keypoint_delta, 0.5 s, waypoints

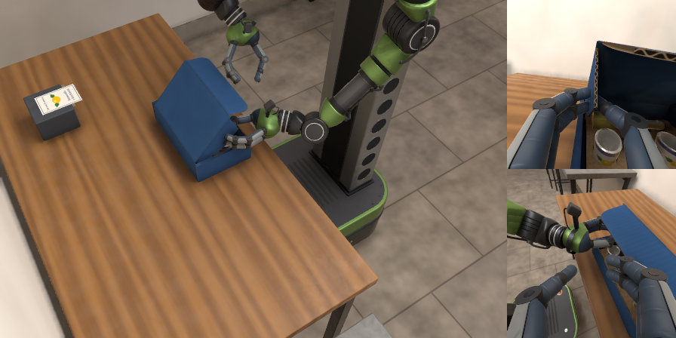R -11 930 1011, 10 62 -78, -96 -16 -25, 42, tips 0 -30 146, 12 29 146, -12 29 147. L -59 987 848, -88 -5 -48, -48 -4 88, 0, tips 0 6 144, 12 -9 144, -12 -8 145. Base. Camera 1099, 1 80 60, 100 -1 0

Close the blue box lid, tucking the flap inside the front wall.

R488418436388570578404520562t500500500i500500500m500500500 L500500500499500500499501500t500479488i500505498m500524487 B500500500
